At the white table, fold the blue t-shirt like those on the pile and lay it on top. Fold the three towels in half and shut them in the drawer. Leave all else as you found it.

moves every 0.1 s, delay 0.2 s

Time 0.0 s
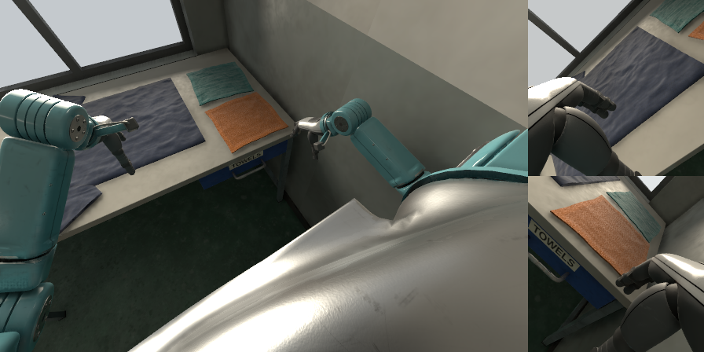C558 R535633361500600500446500584096t515488623i521606624m504606625e591596285 L415599326500600500554500416096t515512623i521394624m504394625e411584242 E467558

hold
E510497
E534489
E567479
E598470
E616464
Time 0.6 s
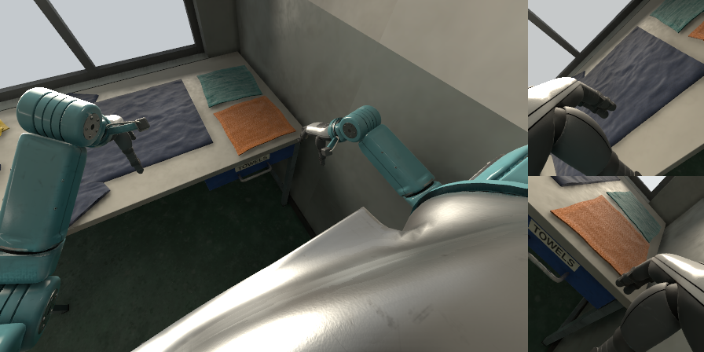C557 R545634358500600500453500588096t515488623i521606624m504606625e595597277 L422599332500600500547500412096t515512623i521394624m504394625e412584249 E472557

E618463
E601468
E570478
hold
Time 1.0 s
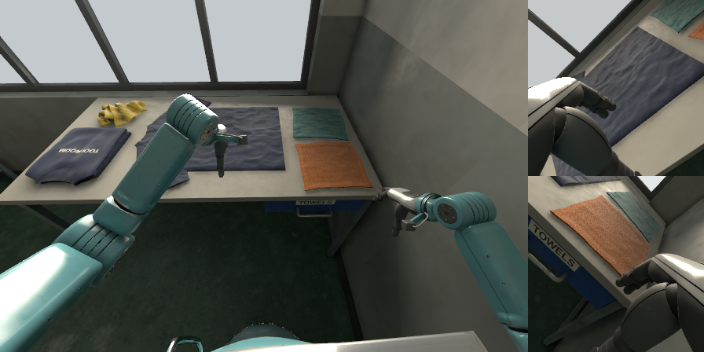C548 R599637320500600500499500600096t515488623i521606624m504606625e606600225 L478603354500600500501500400096t515512623i521394624m504394625e431588286 E500548

hold
hold
hold
hold
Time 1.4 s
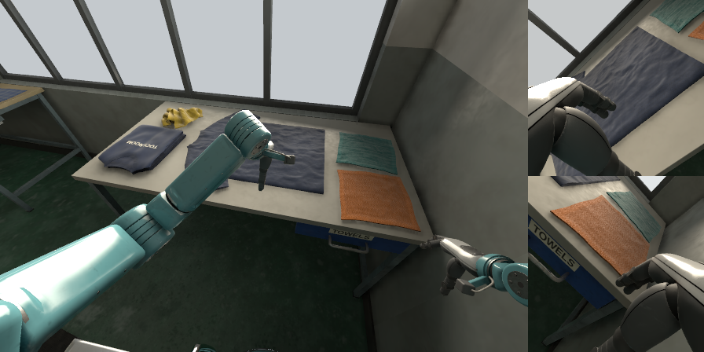C545 R613638301500600500517500598096t515488623i521606624m504606625e603601206 L501604356500600500483500402096t515512623i521394624m504394625e442589297 E510545

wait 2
B503501500
B511505500
B521509500
B532513500
B541517500
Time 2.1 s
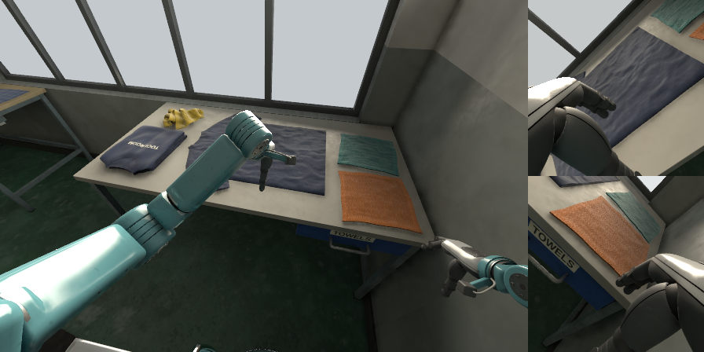C544 R614638301500600500518500598096t515488623i521606624m504606625e603601206 L501603356500600500482500402096t515512623i521394624m504394625e442589298 E510545

B548521500
B553523500
B557524500
B560525500
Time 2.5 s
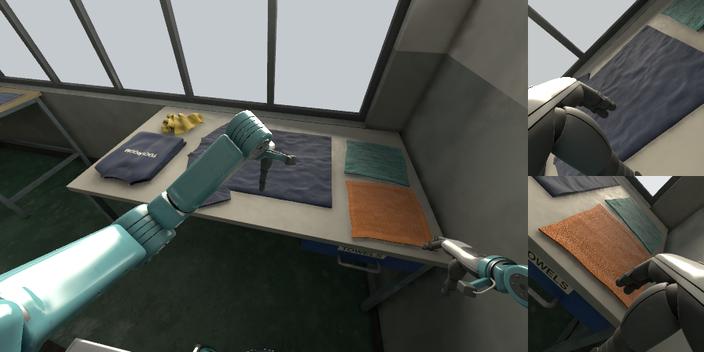C545 R614638300500600500518500598096t515488623i521606624m504606625e603601206 L501604356500600500482500402096t515512623i521394624m504394625e442589297 E510545

B559525500
B557524500
B553523500
B547520500
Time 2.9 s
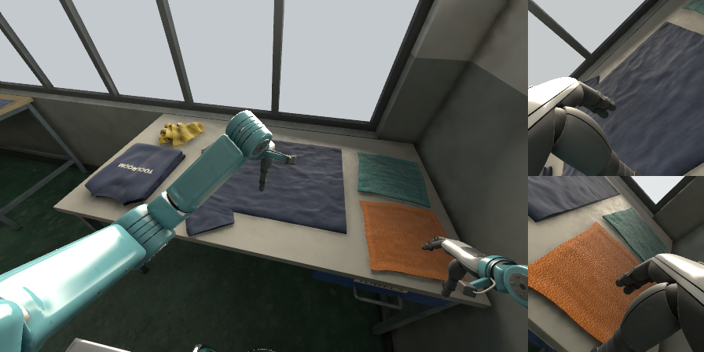C545 R614638300500600500518500598096t515488623i521606624m504606625e603601205 L502604356500600500482500402096t515512623i521394624m504394625e442589297 E510545

B539517500
B530513500
B521509500
B510504500
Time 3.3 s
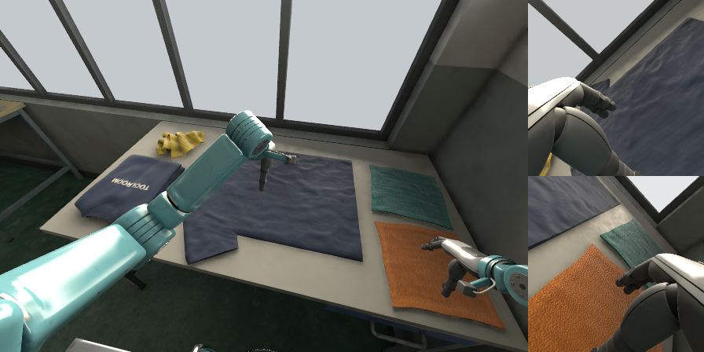C545 R614638300500600500518500598096t515488623i521606624m504606625e604601205 L502604356500600500482500402096t515512623i521394624m504394625e442589296 E510545

hold
hold
hold
hold
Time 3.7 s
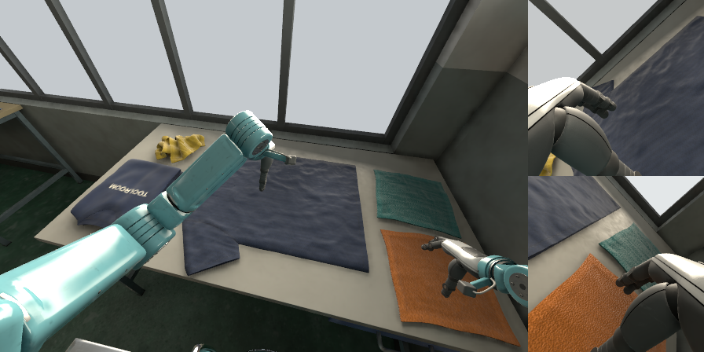C545 R614638300500600500518500598096t515488623i521606624m504606625e603601205 L502604356500600500482500402096t515512623i521394624m504394625e442589296 E510545

hold
hold
hold
E492508
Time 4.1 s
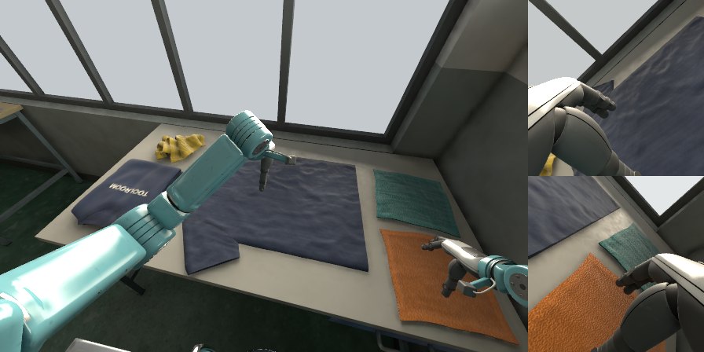C545 R614638300500600500518500598096t515488623i521606624m504606625e603601205 L502604356500600500482500402096t515512623i521394624m504394625e442589297 E510545

E475525
E460540
E460540
hold
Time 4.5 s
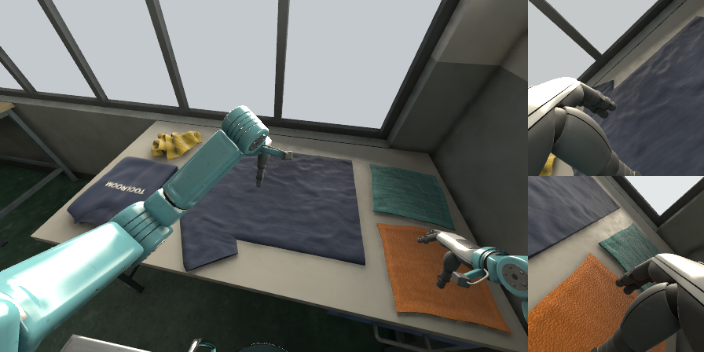C547 R611637304500600500514500599096t515488623i521606624m504606625e604600209 L497603356500600500486500401096t515512623i521394624m504394625e440588295 E508547

hold
hold
hold
hold
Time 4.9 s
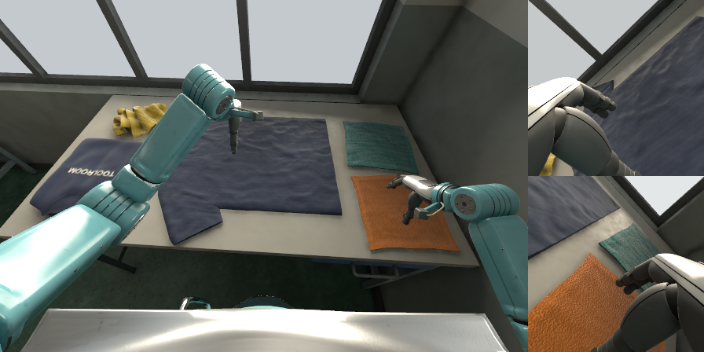C554 R600634320500600500501500600096t515488623i521606624m504606625e606597225 L480600356500600500499500400096t515512623i521394624m504394625e431585288 E500555

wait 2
R495500501t500505501i500495501m500495500 L492501492t500496501i500505501m500505500
R489500503500501500500t500510501i500490501m500489500 L484503482500501500500t500490501i500510501m500511500
R483500504t500511501i500488501m500488500 L476507474500502500500t500489501i500512501m500512500
R480500505500502500500t500513500i500488500m500488500 L471509469t500488500i500512500m500512500
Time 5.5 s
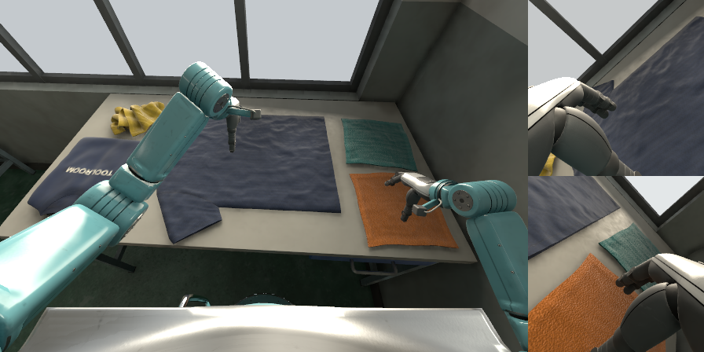C555 R599634321500600500500500600096t515489623i521605625m504605625e605598226 L478600355500600500500500400096t515511623i521395625m504395625e430586287 E500555

R479501505t500512500i500489500m500488500 L469512467500501500500t500488500i500511500m500512500
R478501505500501500500t500512500i500489500m500488500 L470514468499502500500t500488500i500511500m500512500
R478502505500501500500t500513500i500489500m500488500 L472516469499502500500t500487500i500511500m500512500
R479502506500502500500t500504500i500499500m500499500 L473518471t500496500i500501500m500501500
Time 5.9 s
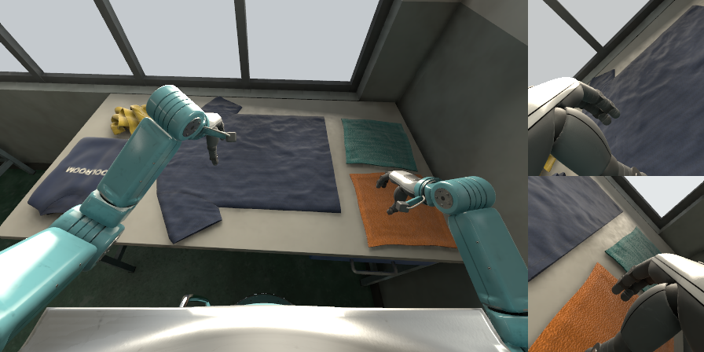C555 R591634323500600500503500600071t515504624i521589626m504590625e601601229 L467604343500600501498501400072t515497624i521411626m504410625e418592277 E500555

R479503505t501513499i500493499m500497499 L474520472t500487499i500507499m500503499
R479503505t500501500i500496500m500496500 L475520473500501500500t500499500i500504500m500504500
R479503505t500502500m500495500 L476521474t500497500m500505500
R479503505t499500500m500500501 L477523476t500501500i500501500m500500501
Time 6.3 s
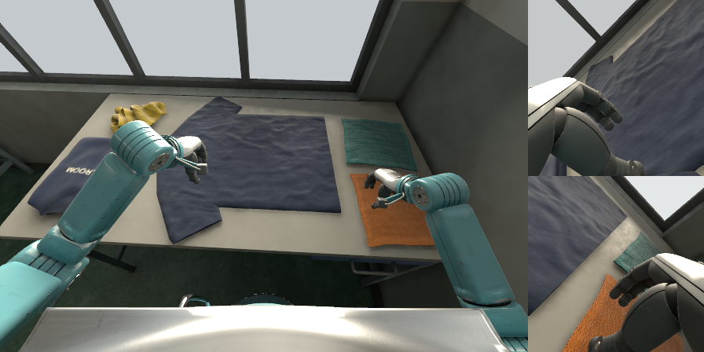C555 R582635325500600500505500600053t515514624i521581625m504583625e596604232 L455611330500600500496500400053t515486624i521419625m504418625e405596262 E500555

R479504504t500512498i500493499m500498499 L479525478t501488498i500507499m500502499
R479506504500501500500t499500500i500500499m500499500 L480527479t500499500i500501500m500501500
R480509504t500498500i500501500m500498500 L481530479t500502500i500499500m500502500e480489467
R480511504 L482533480
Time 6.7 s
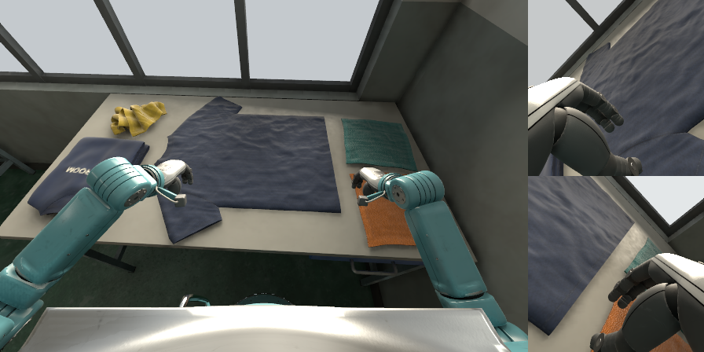C555 R572637327500600500505500600043t515519624i521576625m504579625e590606235 L445621319500600501495501400044t515481624i521424625m504421625e394595245 E500555

R480514504 L483537482
R481515504 L484538483
R484512504 L488531487
R489508502 L492522492
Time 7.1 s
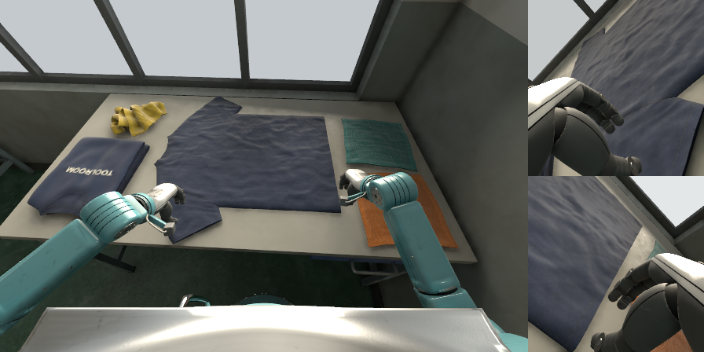C555 R564641329500600500506500600044t515518624i521577625m504577625e584608237 L437635311500600500495500400044t515483624i521424625m504423625e387591232 E500555

R495504501 L496512496
hold
hold
hold
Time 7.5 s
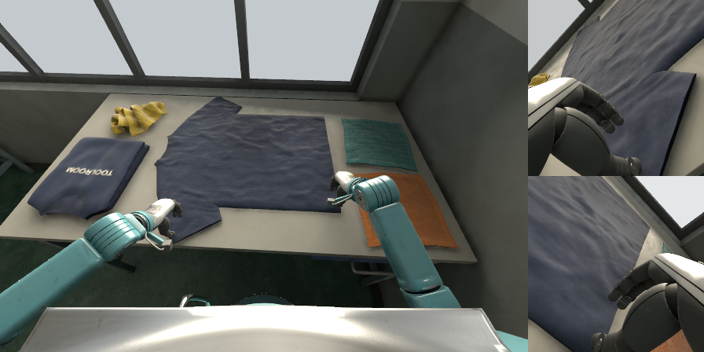C555 R559645330500600500506500600044t515518624i521577625m504577625e580609238 L434645307500600500495500400045t515483624i521423625m504423625e386589225 E500555

R500507500 L501507500
R500514500 L501514499499501500500
R500517500500499500500 L501516498
R500516500 L501515499
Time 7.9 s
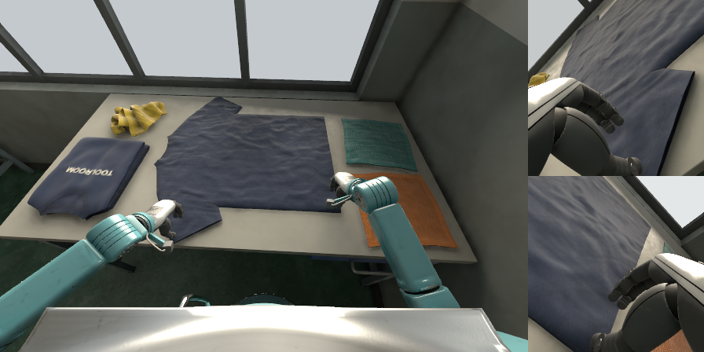C555 R559647330500600500505500600044t515518624i521577625m504577625e580609238 L434647307500600500495500400045t515483624i521423625m504423625e386590225 E500555

R500510500 L501510499
hold
R500500500
hold
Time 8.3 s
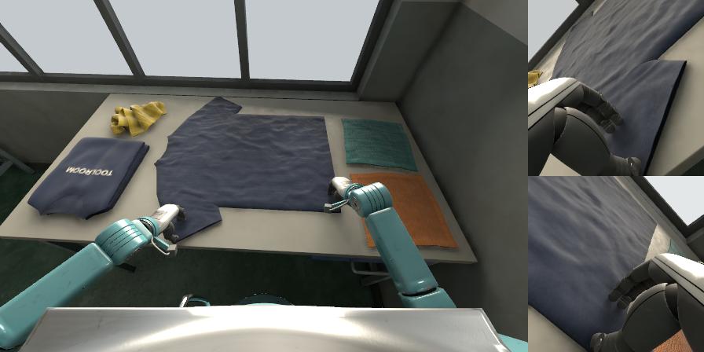C555 R559653330500600500505500600044t515518624i521577625m504577625e580610237 L434652306500600499494499400045t515483624i521423625m504423625e388592225 E500555

hold
R500501500 L500501500
R500503500 L500502500
R500504500 L500503500
R500503500 L500503500
R500503500 L500503500
R500503500 L500503500
